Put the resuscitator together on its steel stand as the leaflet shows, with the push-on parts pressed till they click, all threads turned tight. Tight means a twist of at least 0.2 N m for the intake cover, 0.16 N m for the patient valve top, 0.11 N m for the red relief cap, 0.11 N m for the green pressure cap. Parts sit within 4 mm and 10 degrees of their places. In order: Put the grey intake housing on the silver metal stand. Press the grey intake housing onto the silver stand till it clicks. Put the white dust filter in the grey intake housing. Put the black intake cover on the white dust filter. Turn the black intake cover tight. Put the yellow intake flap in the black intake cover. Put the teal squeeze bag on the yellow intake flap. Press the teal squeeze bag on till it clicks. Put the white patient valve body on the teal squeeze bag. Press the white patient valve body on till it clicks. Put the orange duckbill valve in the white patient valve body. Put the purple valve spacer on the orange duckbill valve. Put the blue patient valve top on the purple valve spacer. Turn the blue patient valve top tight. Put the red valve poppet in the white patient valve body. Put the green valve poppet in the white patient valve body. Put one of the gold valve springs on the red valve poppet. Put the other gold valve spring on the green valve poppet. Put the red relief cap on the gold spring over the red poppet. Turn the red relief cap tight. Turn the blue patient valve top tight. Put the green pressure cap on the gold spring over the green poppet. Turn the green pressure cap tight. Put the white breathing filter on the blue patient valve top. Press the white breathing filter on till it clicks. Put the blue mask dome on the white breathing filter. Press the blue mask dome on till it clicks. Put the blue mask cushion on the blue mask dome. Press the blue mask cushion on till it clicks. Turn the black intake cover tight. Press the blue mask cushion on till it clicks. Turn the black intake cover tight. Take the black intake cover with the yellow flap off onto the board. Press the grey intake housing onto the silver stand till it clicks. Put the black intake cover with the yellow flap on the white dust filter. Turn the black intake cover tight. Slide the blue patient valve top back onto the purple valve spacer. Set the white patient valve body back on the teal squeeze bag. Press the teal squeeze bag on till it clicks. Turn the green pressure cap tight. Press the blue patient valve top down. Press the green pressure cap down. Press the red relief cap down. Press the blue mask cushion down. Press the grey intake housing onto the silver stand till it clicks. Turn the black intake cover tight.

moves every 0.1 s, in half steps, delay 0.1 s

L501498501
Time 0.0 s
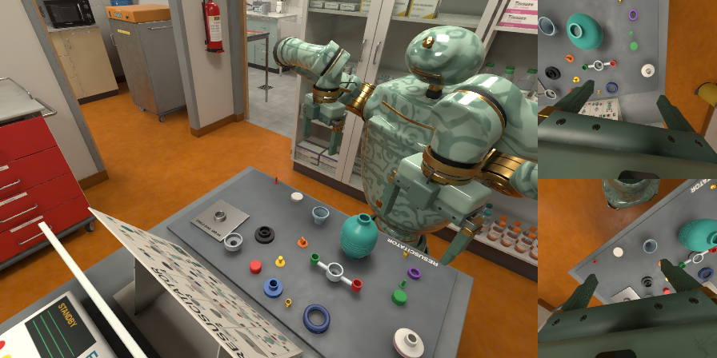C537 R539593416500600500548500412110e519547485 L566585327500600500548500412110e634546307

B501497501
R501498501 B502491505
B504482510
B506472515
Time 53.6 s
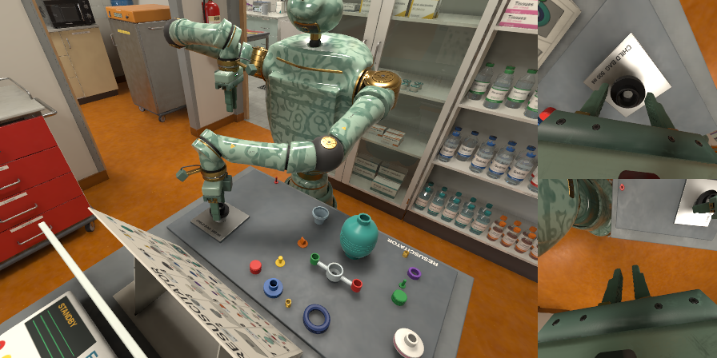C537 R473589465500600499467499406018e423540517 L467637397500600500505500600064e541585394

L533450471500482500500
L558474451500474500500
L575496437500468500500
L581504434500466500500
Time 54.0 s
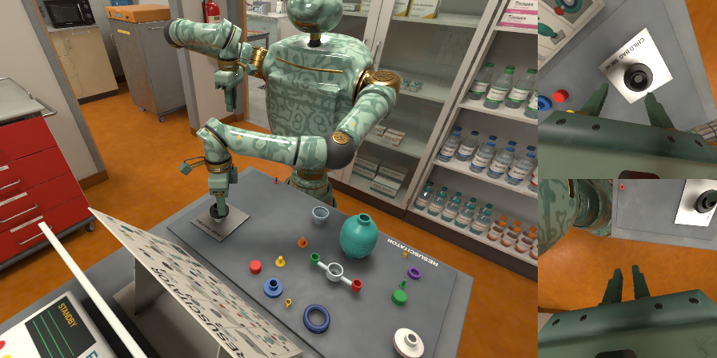C537 R473589465500600499467499406018e423540517 L476629390499600500490500600064e551581386

L581506434500464500500
L581508434501464499500
L581508434501466499500
L581508434500466500500
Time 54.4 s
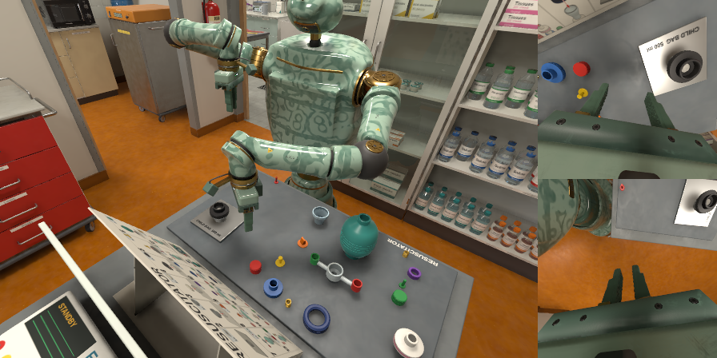C537 R473589465500600499467499406018e423540517 L492631376499600500465500594064e567582379

L578508437499466499500
L575510440499468499500
L562518452501472499500
L543530467500476500500
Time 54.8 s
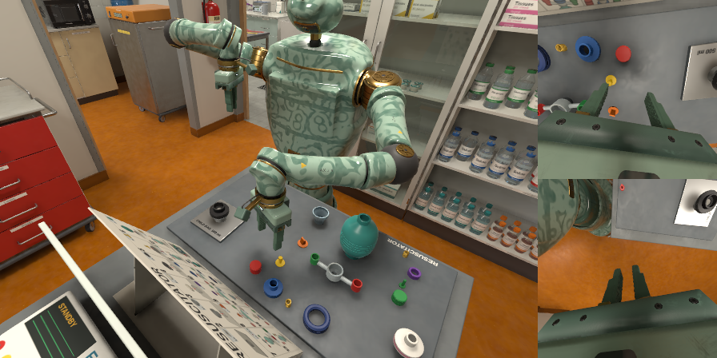C537 R473589465500600499467499406018e423540517 L508633362499600500444500583064e581582376

L523536481500484500500
L510532493499492499500
L501520499
hold
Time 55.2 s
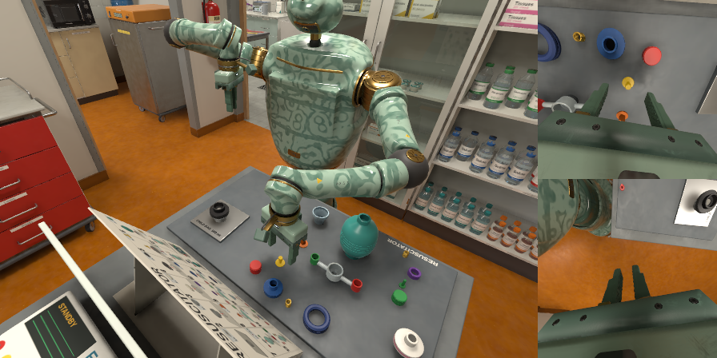C537 R473589465500600499467499406018e423540517 L512640359500600500436500577064e583585377

L501502501
hold
hold
L500498500
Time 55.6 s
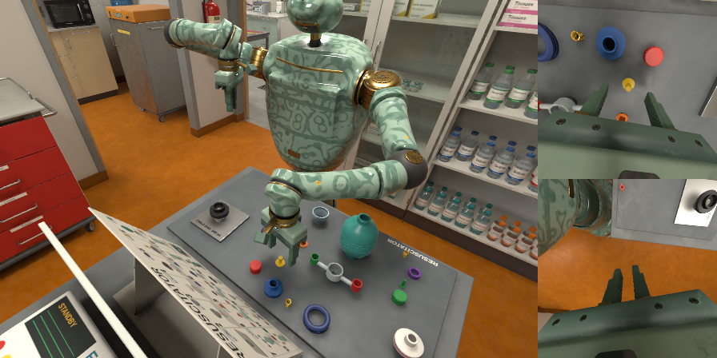C537 R473589465500600499467499406018e423540517 L513641359500600500436500577064e583586377

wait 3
L497510503501500501460
L497522503
L497526503
L499520501
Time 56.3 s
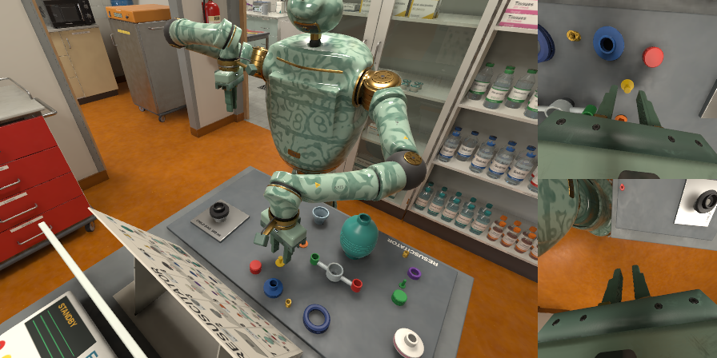C537 R473589465500600499467499406018e423540517 L512644359499600500436499577024e583588377

L499512501
hold
hold
L501498501
